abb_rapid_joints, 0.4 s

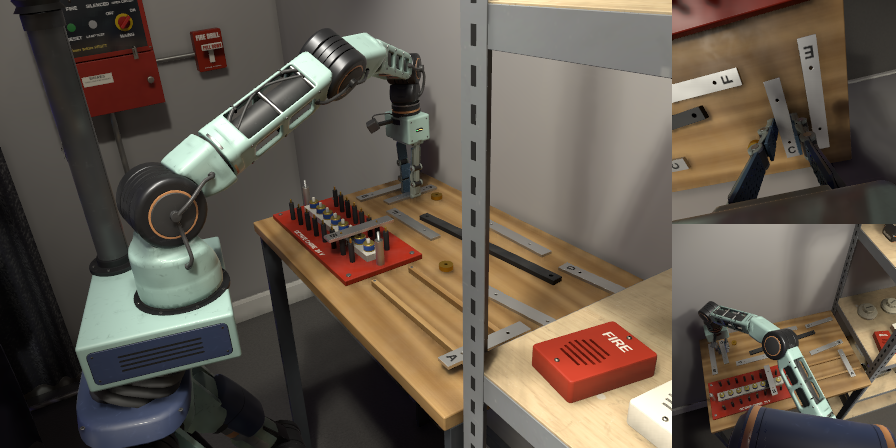R joints -20 64 40 55 -38 71 -141, 562 394 23, 1 0 -100, -25 97 0, 24. Torso joints 336. Base. Camera 109 -840 577, 19 88 -44, 96 -25 -10
MoveAbsJ [-19.6,63.8,39.7,54.9,-37.5,71.4,-141.3], vmax, fine, tool0;
g_MoveTo 24.0;
Set_torso [335.8];
Set_base [0.0,0.0,0.0];

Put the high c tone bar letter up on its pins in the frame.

MoveAbsJ [-18.1,59.7,40.3,58.2,-36.2,72.4,-135.0], vmax, fine, tool0;
g_MoveTo 16.2;
